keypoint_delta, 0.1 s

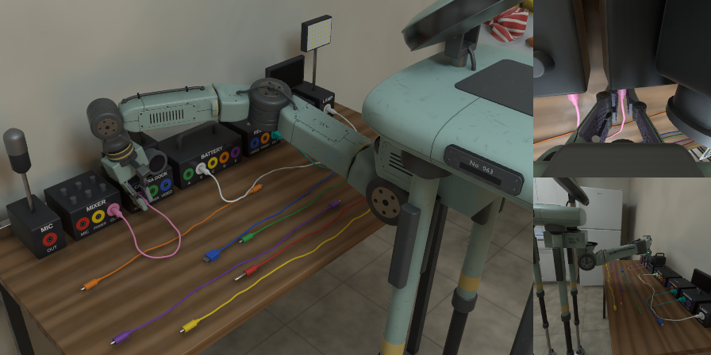R -294 849 1189, 20 97 17, 69 -26 68, 12. Base. Camera 905, 0 55 83, 100 0 0

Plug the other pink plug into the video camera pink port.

R501500498491502498505497511 B501500500
